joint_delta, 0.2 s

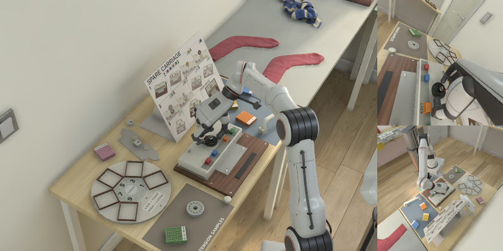R joints 64 28 84 8 97 -143, 419 -431 64, 2 1 -100, 77 64 2, 32, tips 22 30 161, 23 103 158, 9 63 92, -14 60 81, -32 58 74. Torso joints 331. Base. Camera 277 847 1391, 12 -71 -70, -98 -19 1

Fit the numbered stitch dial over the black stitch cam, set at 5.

R498486497492512505501t500500497i499501502m500500508r500496506l501500505 B500500500
